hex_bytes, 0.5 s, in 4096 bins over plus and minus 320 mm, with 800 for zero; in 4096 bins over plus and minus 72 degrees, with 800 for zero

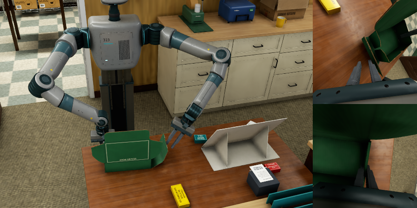R -264 1295 1333, 0 100 -1, -99 0 -14, 8. L 104 1256 1386, -47 88 -7, -88 -45 17, 28. Base. Camera 1339, 1 58 82, 100 -2 0

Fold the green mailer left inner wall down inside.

8007FE800800800800F7A82A95C90166C8197318CF800800800
